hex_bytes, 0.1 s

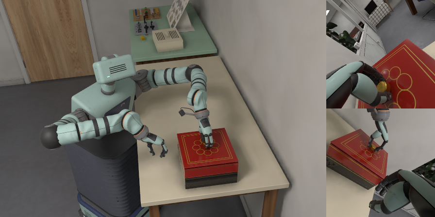R -94 946 1033, 0 100 0, 98 0 -19, 22, tips 13 22 105, 18 57 105, 3 56 105. L 112 973 1109, 1 100 -1, -37 1 93, 20, tips 13 -22 104, 18 -55 105, 3 -54 106. Base. Camera 1924, -4 57 82, 100 7 0

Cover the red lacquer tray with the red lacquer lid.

800800800800800800B9D8008008008008008008008008008017FE813800800800EEF800800800800800800800800800800800800
